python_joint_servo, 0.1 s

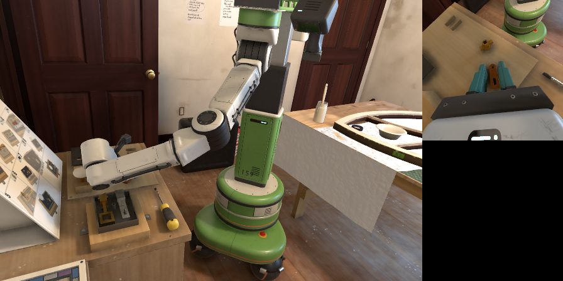R joints -3 65 100 59 -113 -92 -58, 642 -317 23, -72 -4 -69, -6 100 0, 28. Torso joints 458. Base. Camera 1368 221 592, -85 -29 -43, -36 93 8
arm.servo_j([-0.047, 1.129, 1.749, 1.029, -1.972, -1.608, -1.014])
arm.gripper.move(0.028)
torso.move(0.458)
base.move(0.000, 0.000, 0.000)

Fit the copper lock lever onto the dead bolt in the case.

arm.servo_j([-0.043, 1.133, 1.765, 1.023, -1.983, -1.597, -1.005])
torso.move(0.457)
